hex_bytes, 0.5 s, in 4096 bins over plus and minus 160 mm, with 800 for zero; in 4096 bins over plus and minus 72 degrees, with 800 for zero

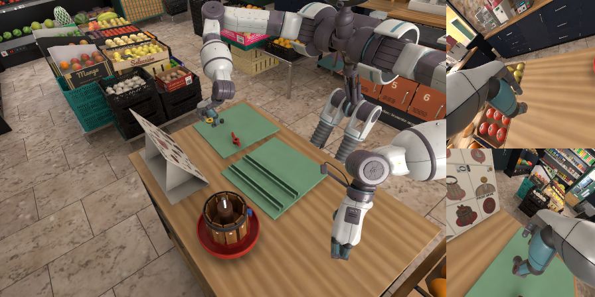R -161 836 1094, -1 100 -1, -72 0 70, 37, tips 23 19 142, 23 98 143, 9 54 93. L 250 762 370, 0 100 0, 38 0 93, 12, tips 21 -35 153, 23 -81 155, 8 -54 92. Base. Camera 1806, -7 68 73, 99 10 0

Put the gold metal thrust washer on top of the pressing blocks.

40FC61A4C7FE7F59C3B04800800800800800800800800800800800800800800800E64800800800800800800800800800800800800
